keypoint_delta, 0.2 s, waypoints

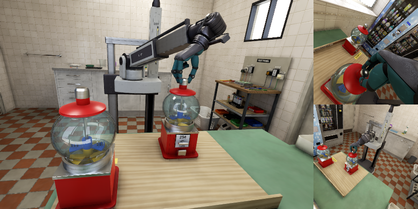R 111 89 581, 1 100 -1, -94 0 -33, 24, tips 14 28 122, 24 67 123, 6 67 123, -8 28 65, -17 31 57. Base. Camera 401, 2 32 95, 100 -6 0

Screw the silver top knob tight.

R500499499486501496514501507t503517494i499492498m500488496r500500500l500500501 B500500500
